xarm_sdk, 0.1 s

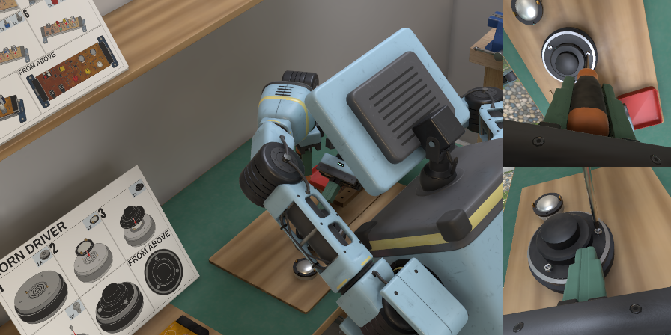R 489 -89 68, 0 85 -53, 100 1 1, 0. L 507 -48 207, -2 1 -100, 84 -55 -2, 29. Base. Camera -456 1145 1360, 55 -58 -60, -76 -64 -7
right.set_servo_cartesian([489.1, -88.8, 67.6, 178.9, -57.7, 91.5])
right.set_gripper_position(0)
left.set_servo_cartesian([506.5, -47.8, 207.1, -179.0, 0.1, 56.6])
left.set_gripper_position(223)
base.move(0.0, 0.0, 0.0)

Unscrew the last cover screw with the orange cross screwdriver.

right.set_servo_cartesian([488.5, -89.1, 60.8, 179.7, -56.9, 91.0])
left.set_servo_cartesian([507.2, -47.2, 207.0, -179.0, 0.6, 27.0])
left.set_gripper_position(0)
base.move(0.0, 0.1, 0.0)
